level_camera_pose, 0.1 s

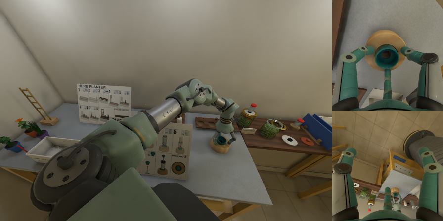R 610 329 -96, 0 100 0, -98 0 21, 142, tips 0 -82 147, 71 41 147, -71 41 147. L 341 604 438, 13 99 -9, 78 -16 -60, 68, tips 0 42 147, 36 -21 147, -37 -21 147. Base. Head 44 40. Camera 673, 0 64 76, 100 0 0
R652582226500600500402500521142t500500500i500500500m500500500 L585651360513599491578484440068t500500500i500500500m500500500 B500500500 E500500

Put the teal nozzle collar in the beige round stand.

L584647360513599491578484440069t500498500i499501500m501500501
